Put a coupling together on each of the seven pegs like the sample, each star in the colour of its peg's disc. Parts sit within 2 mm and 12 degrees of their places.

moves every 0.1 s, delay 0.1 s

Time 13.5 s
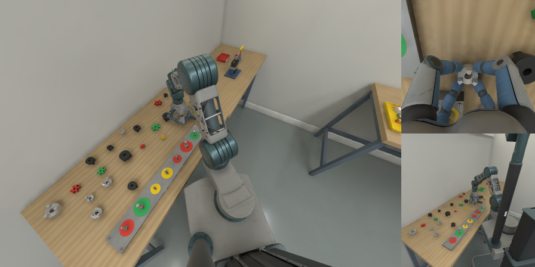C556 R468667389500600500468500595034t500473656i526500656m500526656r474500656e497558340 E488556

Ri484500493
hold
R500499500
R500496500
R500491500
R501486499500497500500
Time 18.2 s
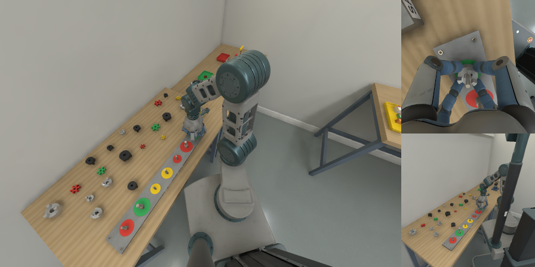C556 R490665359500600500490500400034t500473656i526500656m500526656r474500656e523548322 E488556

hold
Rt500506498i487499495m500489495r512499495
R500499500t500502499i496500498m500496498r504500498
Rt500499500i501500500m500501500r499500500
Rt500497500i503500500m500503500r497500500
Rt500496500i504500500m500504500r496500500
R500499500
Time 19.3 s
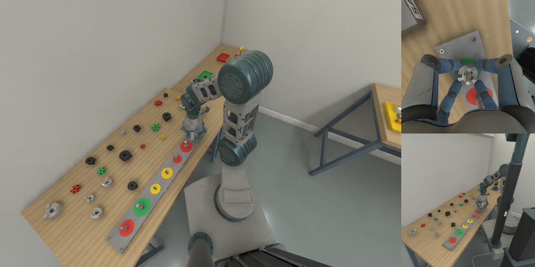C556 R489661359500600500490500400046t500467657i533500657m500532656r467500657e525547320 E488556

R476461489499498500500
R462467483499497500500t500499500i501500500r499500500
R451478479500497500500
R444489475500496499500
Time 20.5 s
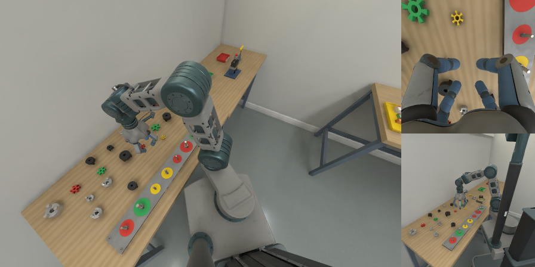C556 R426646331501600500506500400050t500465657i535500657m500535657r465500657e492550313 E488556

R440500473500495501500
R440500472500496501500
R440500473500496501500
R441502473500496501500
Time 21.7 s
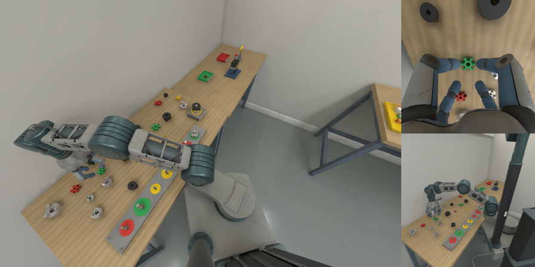C556 R371655305500600500520500402050t500465657i535500657m500535657r465500657e441578298 E488556

hold
R500507500
R500515500
R501520501
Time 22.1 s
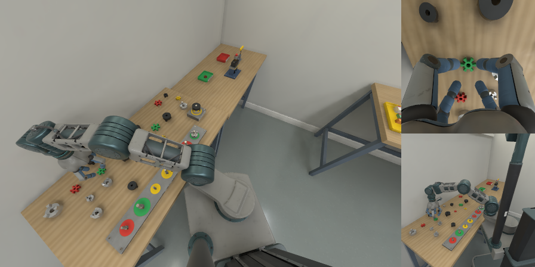C556 R371657305500600500520500402050t500465657i535500657m500535657r465500657e441578298 E488556

R501520500
R501518500
R500515500t500505500i495500500m500496500r504500500
R500510501
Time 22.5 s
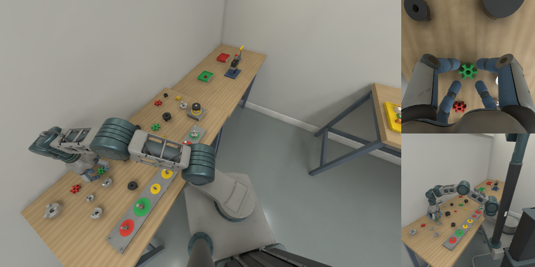C556 R371665305500600500520500402050t500465657i535500657m500535657r465500657e440581298 E488556

R500506500t500505500i495500500m500496500r504500500
R501503500t500503500i496500500m500496500r504500500
Rt500503499i496500499m500496499r504500499
Rt500506498i490500497m500491497r509500497
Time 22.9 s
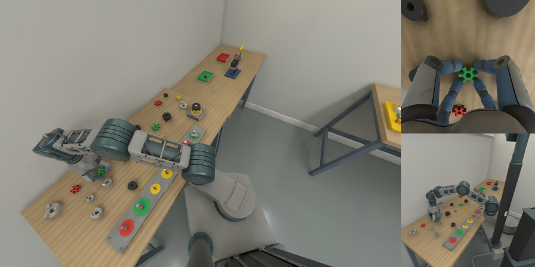C556 R371668305500600500520500402039t500471657i529500657m500530657r470500657e439582298 E488556

Rt500509497i486500495m500487495r513500495
Rt500508497i487500495
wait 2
R500497500
R501492501
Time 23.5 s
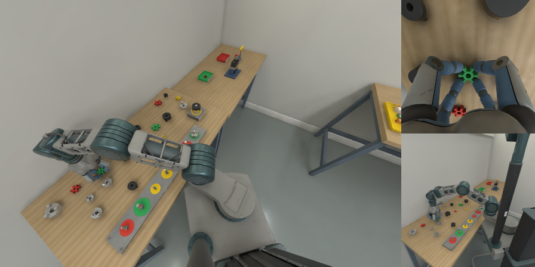C556 R371668305500600500520500402035t500474656i527500657m500527656r473500656e440582298 E488556

R505486503500502500500
R512480505500504500500
R523470510500508500500
R534463515500512500500
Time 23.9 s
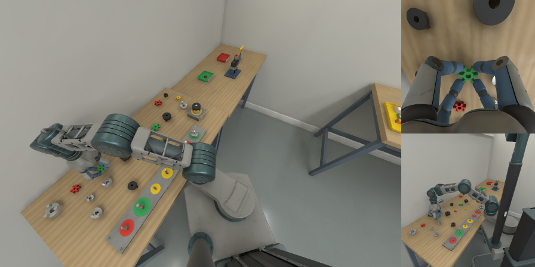C556 R374662307500600500517500401035t500474656i527500657m500527656r473500656e443578299 E488556

R546470521500517500500
R553483525499519500500
R557493526499520499500
R558498526500521499500
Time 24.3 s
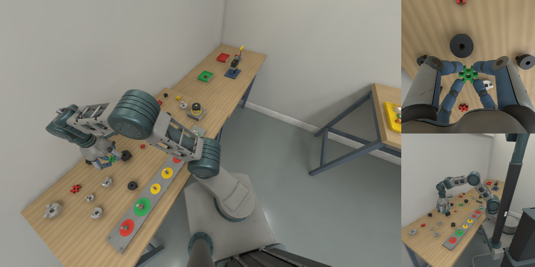C556 R394650316499600500491500400035t500474656i527500657m500527656r473500656e459563305 E488556

R558500526500521499500
R558500526500521499500
R557500526499521499500
R557500526499521499500
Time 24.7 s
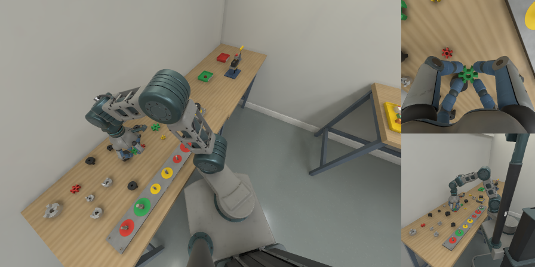C556 R419650327499600500460500408035t500474656i527500657m500527656r473500656e479553310 E488556

R557499526500520499500
R557499526500520499500
R557500526500520499500
R557500526500521499500
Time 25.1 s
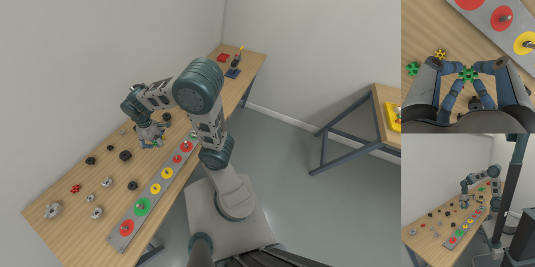C556 R443650338499600500435500424035t500474656i527500657m500527656r473500656e498548313 E488556

R557500526500521500500
R557500526500520500500
R557500526500520499500
R555500525500520499500
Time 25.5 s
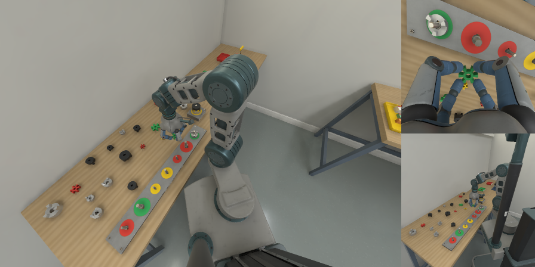C556 R465650348499600500417499445035t500474656i527500657m500527656r473500656e515546313 E488556

R548500522500518499500
R540500518500514499500
R527504512500510499500
R517506508500506500500
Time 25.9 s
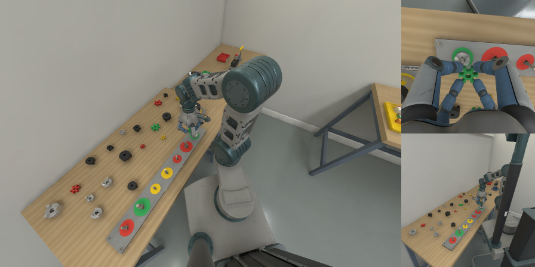C556 R487651358500600500405500470035t500474656i527500657m500527656r473500656e526546312 E488556

R508505504500503500500
hold
hold
hold
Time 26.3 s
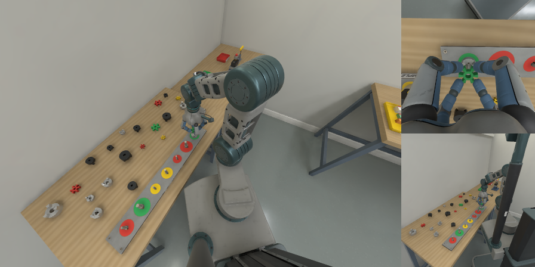C556 R490652360500600500404500474035t500474656i527500657m500527656r473500656e527546313 E488556

R499503500
R500507500500500499500
R500511500
R500514500
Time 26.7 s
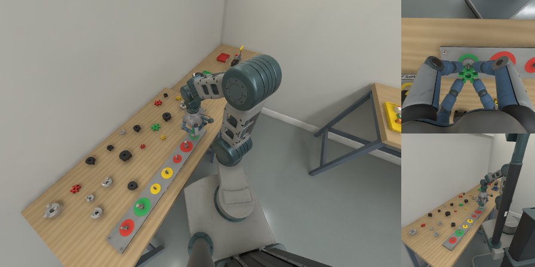C556 R490654360500600500404500474035t500474656i527500657m500527656r473500656e526546314 E488556

R500512500
R500509499
R500509499
R500509500
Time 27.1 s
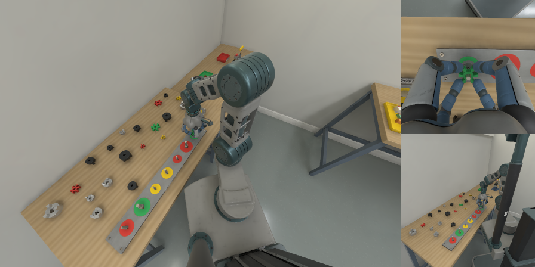C556 R490659359501600500404501474035t500474656i527500657m500527656r473500656e524547317 E488556

R500506501
R500502500
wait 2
R500500500t500503499i494500498m500494498r506500498
Rt500501500i501500500m500501500r501500500
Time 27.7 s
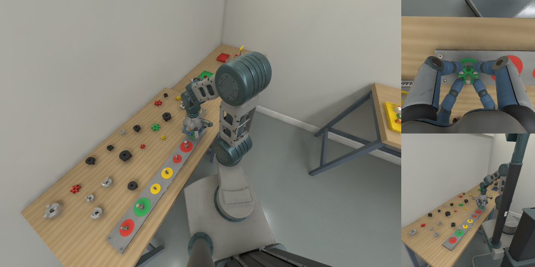C556 R490661359501600500404501474034t500474656i527500657m500527656r473500656e523547318 E488556

Rt500498500i502500500m500502500r498500500
R500500500t500496500i504500500m500504500r496500500
R500499500t500495500i504500500m500504500r495500500
R500497500i504500500
R498490501t500497500i503500500m500503500r497500500
R495482501500501500500t500497500i503500500m500503500r497500500
